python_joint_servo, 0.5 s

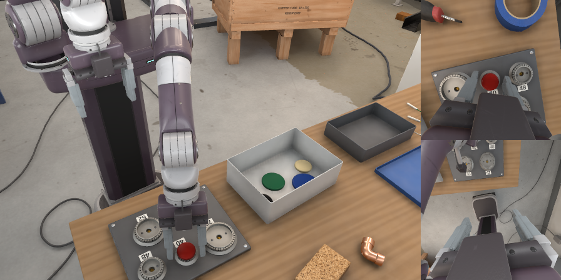R joints -8 12 1 118 0 48 8, 388 -144 285, 0 0 -100, 0 -100 0, 94. L joints -28 85 -4 40 0 38 0, 633 -116 41, 31 -16 -94, -47 -88 0, 56. Torso joints 758. Camera 973 -281 659, -63 42 -65, 56 83 0
right.servo_j([-0.139, 0.214, 0.020, 2.062, -0.001, 0.846, 0.139])
right.gripper.move(0.094)
left.servo_j([-0.489, 1.489, -0.067, 0.701, 0.000, 0.658, -0.002])
left.gripper.move(0.056)
torso.move(0.758)

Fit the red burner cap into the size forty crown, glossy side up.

right.servo_j([-0.139, 0.212, 0.020, 2.064, -0.001, 0.846, 0.140])
left.servo_j([-0.490, 1.387, -0.052, 0.782, -0.002, 0.666, 0.000])
left.gripper.move(0.094)
